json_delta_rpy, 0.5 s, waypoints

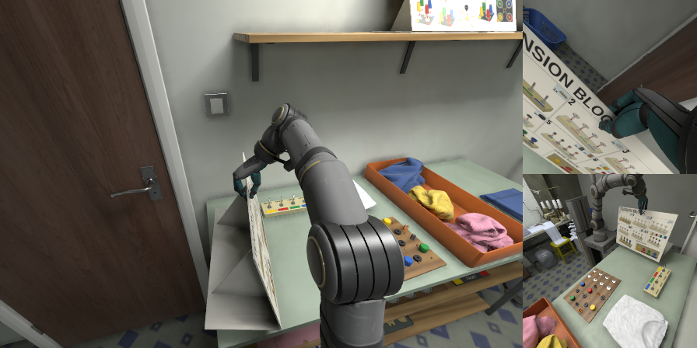R 464 48 1117, 0 -5 -100, 19 98 -5, 0, tips 13 34 104, 21 43 106, 6 44 105. Base. Camera 25 135 1482, 80 -22 -56, -27 -96 0

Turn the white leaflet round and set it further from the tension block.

{"arm": {"position": {"x": -0.1, "y": -7.6, "z": -22.0}, "rotation": {"roll": 0.1, "pitch": 0.2, "yaw": 9.8}, "thumb": {"thumb_x": 3.9, "thumb_y": 21.7, "thumb_z": -10.8}, "index": {"index_x": -4.2, "index_y": -11.2, "index_z": -4.9}, "middle": {"middle_x": -1.4, "middle_y": -8.3, "middle_z": -4.3}}}
